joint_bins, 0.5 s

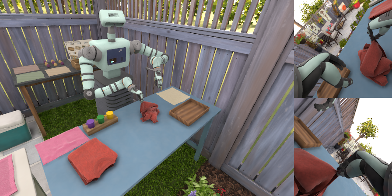R joints 32 24 -56 115 6 -94 94, 464 -28 148, 47 4 -88, 88 8 47, 0, tips 12 33 105, 18 41 105, 3 40 106. L joints 49 58 -45 126 73 -91 78, 449 155 222, 0 -1 -100, -94 34 0, 35, tips 13 -15 104, 18 -63 105, 4 -63 105. Torso joints 288. Base. Camera 1176 -657 775, -61 59 -53, 67 74 4

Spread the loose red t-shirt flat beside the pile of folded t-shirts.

153 110 161 144 171 85 108 0 128 128 128 128 128 128 128 128 128 128 128 128 128 128 128 128 113 128 128 128 128 128 128 128 128 128 128 128 128 128
